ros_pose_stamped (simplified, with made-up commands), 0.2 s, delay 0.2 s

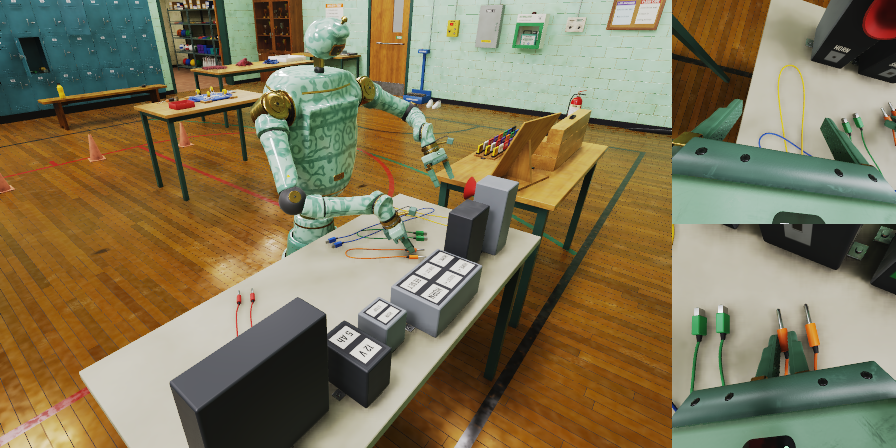R 507 -25 21, 43 37 -82, 65 -76 0, 12. L 445 309 160, 55 -1 -83, 0 -100 1, 110. Base. Camera 1095 -1084 754, -59 66 -47, 75 66 -1
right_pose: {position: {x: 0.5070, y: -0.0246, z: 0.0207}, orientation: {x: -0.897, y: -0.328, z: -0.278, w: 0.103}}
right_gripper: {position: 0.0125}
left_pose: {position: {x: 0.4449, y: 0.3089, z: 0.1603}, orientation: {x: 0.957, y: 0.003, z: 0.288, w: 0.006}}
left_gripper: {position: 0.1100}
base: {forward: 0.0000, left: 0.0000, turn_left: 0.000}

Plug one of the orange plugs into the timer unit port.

right_pose: {position: {x: 0.5107, y: -0.0791, z: 0.0665}, orientation: {x: -0.912, y: -0.285, z: -0.283, w: 0.089}}
right_gripper: {position: 0.0002}
left_pose: {position: {x: 0.4447, y: 0.3089, z: 0.1606}, orientation: {x: 0.957, y: 0.003, z: 0.289, w: 0.006}}
base: {forward: 0.0000, left: 0.0002, turn_left: 0.000}
